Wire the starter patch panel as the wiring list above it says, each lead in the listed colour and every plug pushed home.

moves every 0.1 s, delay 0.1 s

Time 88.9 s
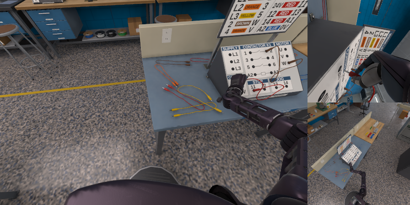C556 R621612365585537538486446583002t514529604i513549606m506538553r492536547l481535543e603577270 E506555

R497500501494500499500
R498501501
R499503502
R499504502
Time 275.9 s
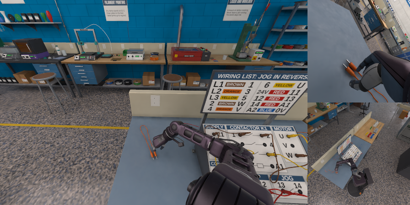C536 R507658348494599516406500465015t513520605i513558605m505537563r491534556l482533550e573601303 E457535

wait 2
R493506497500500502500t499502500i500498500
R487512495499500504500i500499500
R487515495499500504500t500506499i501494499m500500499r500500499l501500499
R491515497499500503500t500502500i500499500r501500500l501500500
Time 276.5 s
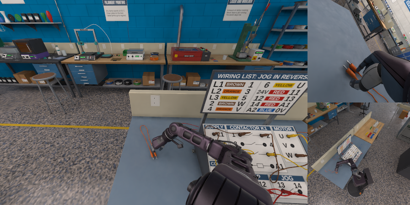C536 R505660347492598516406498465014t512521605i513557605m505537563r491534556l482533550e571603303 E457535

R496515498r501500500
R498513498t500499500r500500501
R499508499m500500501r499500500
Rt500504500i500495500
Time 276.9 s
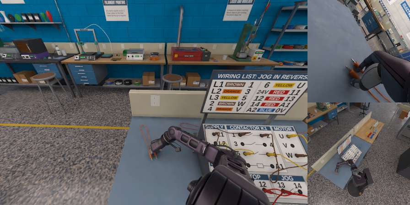C536 R502666347489598515406495465011t513523604i513556605m505537562r492534556l483533550e569607301 E457535

R499505499
Ri501494500
Rt501505500i501494500
Rt501505500i501494500
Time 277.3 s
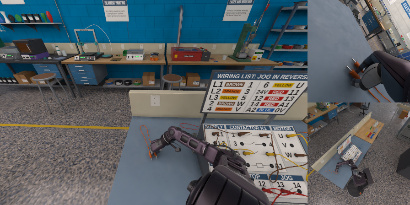C536 R502666347489598515406495465007t512524604i513551606m505537563r491534556l482533550e568607302 E457535

Rt501506500i500494500
Rt501504499i500497499
Rt502508498i501492497m500500498r500500499l500500499
Rt502513495i502487494m500500497r500500497l500500498
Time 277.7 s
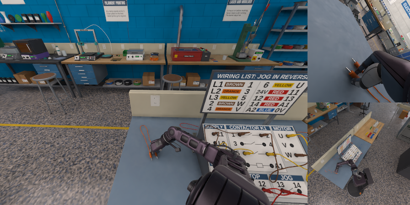C536 R502666347489598515406495465005t511525605i513547607m505537563r491534556l482533550e568607302 E457535

Rt502516495i502488494
R499505500t502518495i502488494m500500497l501500498
Ri503486495r500500498l501500498
Rt504517496m500500497r500500498
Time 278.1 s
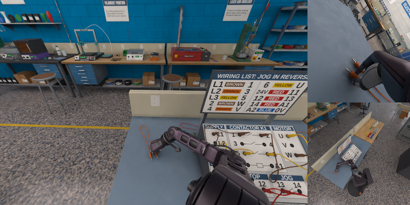C536 R502666347489598515406495465003t511526604i514546605m505537559r491534553l482533548e568607302 E457535

hold
Rt505516495i499485493m500500497r500500498l500500498
hold
Rt507516495i496485493m500500498r500500498l500500498
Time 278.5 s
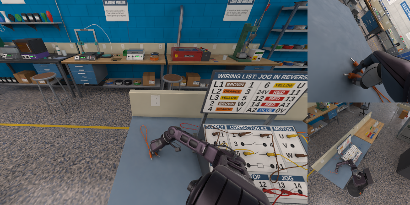C536 R502665347488598515406494466000t510527605i521544606m505537556r492533551l482533546e568607302 E457535

Rt509515495m500500498r500501498l500501498
Rt512515495
Rt512517495i500487495m500501498
hold
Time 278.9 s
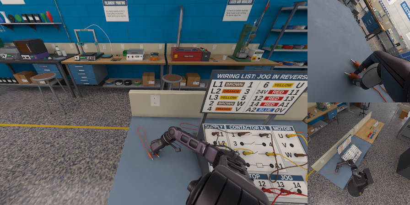C536 R502666347489598515406494465002t508526605i514545606m505537554r492534549l482534544e568607302 E457535

Rr500501499l500501499
hold
R499503498t509519493i503482492
R497495497499504500500t509523491i504478490r500501499
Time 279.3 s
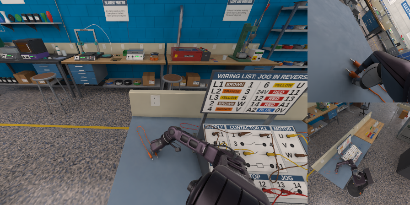C536 R502666347489598515406495465003t510527605i513547606m505538552r492535548l482535543e568607302 E457535

R495485496500508499500t510524491
R492477496501513499500t506521493i502480491
R490475495501516499500t502514496i501487495
R487476494501517499500t497512497i501489496
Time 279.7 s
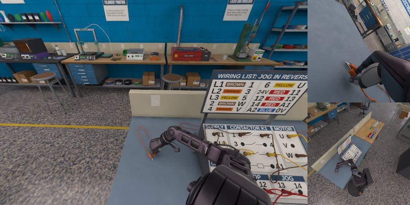C536 R501661346492598517403496475002t518527605i514546606m505538552r492536547l482535543e572605301 E457535

R485478494501517499500
R481482493501518499500t496512496
R479488492501518500500i502488496
R478497491501519500500
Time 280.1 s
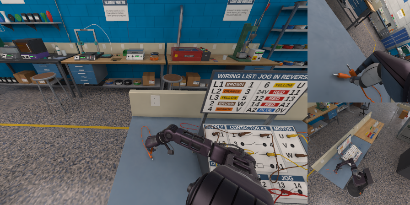C536 R495652344498598519400498499003t515527605i513547606m505538552r492536547l482535543e574604300 E457535

R478507492501519499500
R480515493501519499500
R483520494501518499500
R486523495501518499500t501513496i502486495
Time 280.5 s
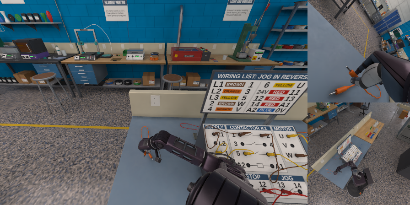C536 R487654341504598520403499525003t513527605i513547606m505538552r492536547l482535543e566614295 E457535

R488523496501517498500t501512496i502487495
R490522496501515498500t501513496i503486495
R493519497502511499500t501515495i503484494
R497513498501507500500t501514496i502487495
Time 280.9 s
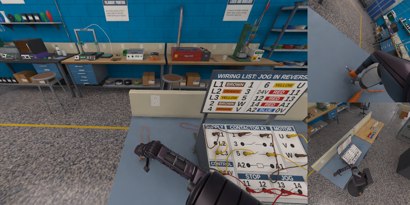C536 R483663339511598520412500547004t513526605i514546606m505538552r492536547l482535543e556624287 E457535

Rt501513496i500488495
Rt502514496i500488495
Rt503516495i502485494
Rt504518494i503483493
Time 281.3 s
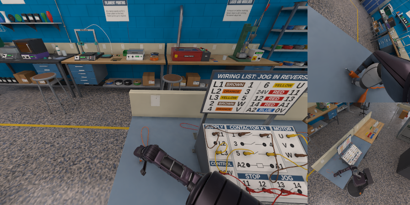C536 R482666339511597520415499553003t511526605i513546606m505538552r492536547l482535543e554627284 E457535

Rt504520493i504481492
R501502501497499501500t504519494i503482493
R501502501490499505500t503516495i502485494
R502502502485500509500t503514496i502487495
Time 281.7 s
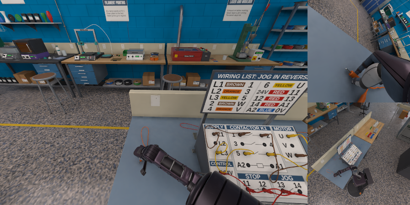C536 R482666339511598519415499553003t511526605i514546606m505538552r492536547l482535543e554626285 E457535

R502502503483500511500t503512497i502489496
R502502503482500511500t503511497i502490496
R502502503482499511500t503510498i502491497m500500501r500500501l500500501e503494510
R502502502483499511500t502509498i501491497m500499502
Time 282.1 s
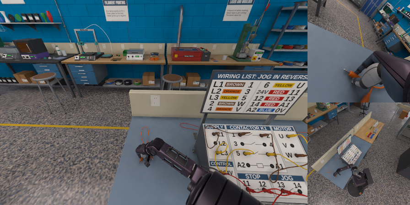C536 R482666339497600497415499553004t512526605i514546606m505538552r492536547l482535543e557623290 E457535

R501502502483500511500t502509498i501492497r500500502l501500502
R501503502483500511500t503508498m500499502
R501503502482500511500r500499501l501499501
R501504502482499511500i501492498m500500502r500499501l500499501
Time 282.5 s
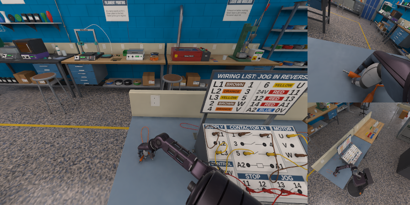C536 R482666340483595473415499553003t512526605i513547606m505537554r492536549l482535544e556621293 E457535

R501504501483499511500
R500504501483500511500t500507498
R500504500483500511500
R500503500486500509500r500500501l500500501
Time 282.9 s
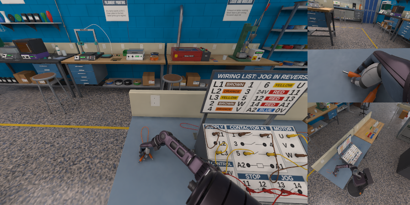C536 R483666340470582451415500553003t513527605i513547607m505537556r492535550l482534545e552621296 E457535

R500502499493500505500
hold
hold
hold
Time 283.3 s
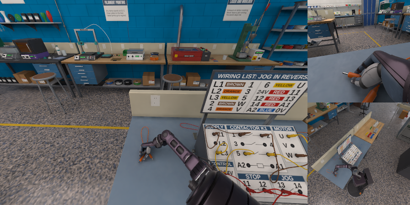C536 R483666340463573442415500553003t513527605i513547607m505537556r492535551l482534546e549621297 E457535

R499501499
R500499500t500509498i502490497m500500501
R504487503501502498500t501516495i503483493
R509475509503504495500t502523491i505477489m500500499r500500499l500500499
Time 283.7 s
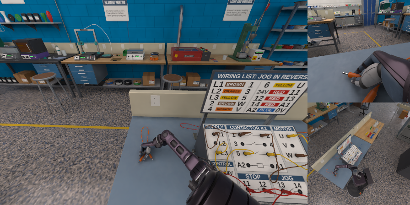C536 R483666340464573442415500553003t513527605i513547607m505537557r492535551l482534546e549621297 E457535

R518471518506508492500t501518494i503482492m500500498r500500498l500501498
R526476526509511489500t502520493i504481492
R530483530509512487500t502518494i503482493m500500498r500500498l500501498
R532487533510512486500t502512497i502488496m500500498
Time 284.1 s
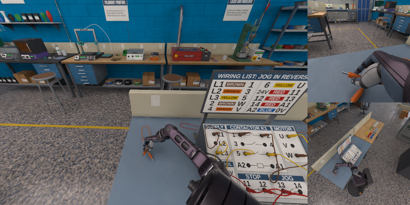C536 R489657347466580451421504561002t512527605i514546606m505537555r492535549l482535544e558617299 E457535

R532490533509512486500r499501498
R531490533509512487500m500501498
R531490533510513487500i502487495m500501499
R531491533510513486500
